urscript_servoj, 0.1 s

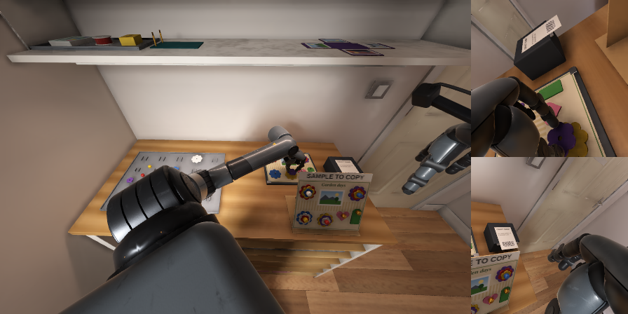R joints 95 50 -57 102 -108 96 -111, 506 12 389, 0 0 -100, 100 0 0, 96, tips 17 -13 122, 29 106 123, 6 107 125, -18 107 121. L joints 16 36 -9 96 44 -68 -8, 616 309 54, -1 0 -100, -91 40 1, 11, tips 15 -27 124, 25 -66 125, 6 -45 64, -14 -43 56. Torso joints 686. Base. Head 54 44. Camera 99 66 624, 42 58 -70, 81 -59 0
servoj([1.6640, 0.8700, -0.9930, 1.7770, -1.8805, 1.6758, -1.9343]) # right
rq_move(0) # right
set_thumb([0.017, -0.013, 0.122]) # right
set_index([0.029, 0.106, 0.123]) # right
set_middle([0.006, 0.107, 0.125]) # right
set_ring([-0.018, 0.107, 0.121]) # right
servoj([0.2878, 0.6322, -0.1652, 1.6690, 0.7743, -1.1862, -0.1375]) # left
rq_move(225) # left
set_thumb([0.015, -0.027, 0.124]) # left
set_index([0.025, -0.066, 0.125]) # left
set_middle([0.006, -0.045, 0.064]) # left
set_ring([-0.014, -0.043, 0.056]) # left
set_torso([0.686])
set_base([0.000, 0.000, 0.0000])
set_head([0.9404, 0.7755])

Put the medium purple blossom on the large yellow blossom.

servoj([0.2853, 0.6278, -0.1651, 1.6667, 0.7719, -1.1761, -0.1395]) # left
rq_move(254) # left
set_thumb([0.017, -0.037, 0.121]) # left
set_index([0.024, -0.056, 0.123]) # left
set_ring([-0.013, -0.042, 0.057]) # left
